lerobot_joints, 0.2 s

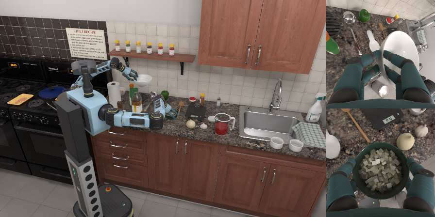R joints 85 57 -89 105 -122 65 -35, 599 -242 130, 58 0 -81, 0 -100 -1, 104, tips 19 -59 132, 19 61 131, -19 57 132, -19 -55 132. L joints 95 50 -65 112 -104 77 -7, 547 116 345, 65 -33 -69, 14 -83 53, 0, tips 18 8 130, 19 -4 129, -19 -8 129, -19 6 130. Torso joints 765. Base. Camera -610 -1386 1161, 60 61 -51, 71 -70 0
{"right_j1.pos": 85.4, "right_j2.pos": 57.1, "right_j3.pos": -88.7, "right_j4.pos": 105.3, "right_j5.pos": -121.8, "right_j6.pos": 65.3, "right_j7.pos": -34.6, "right_grip.pos": 93, "right_thumb_x.pos": 19.3, "right_thumb_y.pos": -58.9, "right_thumb_z.pos": 131.7, "right_index_x.pos": 18.6, "right_index_y.pos": 61.0, "right_index_z.pos": 131.2, "right_middle_x.pos": -18.6, "right_middle_y.pos": 57.0, "right_middle_z.pos": 131.6, "right_ring_x.pos": -18.6, "right_ring_y.pos": -54.9, "right_ring_z.pos": 131.7, "left_j1.pos": 94.5, "left_j2.pos": 49.5, "left_j3.pos": -64.7, "left_j4.pos": 112.2, "left_j5.pos": -103.8, "left_j6.pos": 77.5, "left_j7.pos": -6.7, "left_grip.pos": 0, "left_thumb_x.pos": 17.9, "left_thumb_y.pos": 8.5, "left_thumb_z.pos": 130.4, "left_index_x.pos": 18.6, "left_index_y.pos": -4.4, "left_index_z.pos": 129.4, "left_middle_x.pos": -18.6, "left_middle_y.pos": -7.8, "left_middle_z.pos": 129.4, "left_ring_x.pos": -18.6, "left_ring_y.pos": 6.1, "left_ring_z.pos": 130.3, "t1.pos": 764.8, "forward.pos": 0.0, "left.pos": 0.0, "turn_left.pos": 0.0}

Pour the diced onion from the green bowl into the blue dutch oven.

{"right_j1.pos": 89.9, "right_j2.pos": 67.1, "right_j3.pos": -85.6, "right_j4.pos": 114.6, "right_j5.pos": -115.3, "right_j6.pos": 70.3, "right_j7.pos": -38.2, "right_grip.pos": 80, "right_thumb_x.pos": 18.6, "right_thumb_y.pos": -27.8, "right_thumb_z.pos": 133.5, "right_index_x.pos": 18.6, "right_index_y.pos": 9.0, "right_index_z.pos": 129.2, "right_middle_x.pos": -18.6, "right_middle_y.pos": 9.1, "right_middle_z.pos": 129.6, "right_ring_x.pos": -18.6, "right_ring_y.pos": -8.9, "right_ring_z.pos": 128.7, "left_j1.pos": 95.6, "left_j2.pos": 36.8, "left_j3.pos": -69.7, "left_j4.pos": 107.9, "left_j5.pos": -112.0, "left_j6.pos": 78.4, "left_j7.pos": 3.3, "left_grip.pos": 0, "left_thumb_x.pos": 19.2, "left_thumb_y.pos": -14.6, "left_thumb_z.pos": 117.3, "left_index_x.pos": 18.6, "left_index_y.pos": 28.5, "left_index_z.pos": 103.4, "left_middle_x.pos": -18.6, "left_middle_y.pos": 25.8, "left_middle_z.pos": 104.8, "left_ring_x.pos": -17.6, "left_ring_y.pos": -29.9, "left_ring_z.pos": 101.3, "t1.pos": 765.2, "forward.pos": 0.2, "left.pos": -0.2, "turn_left.pos": 0.0}
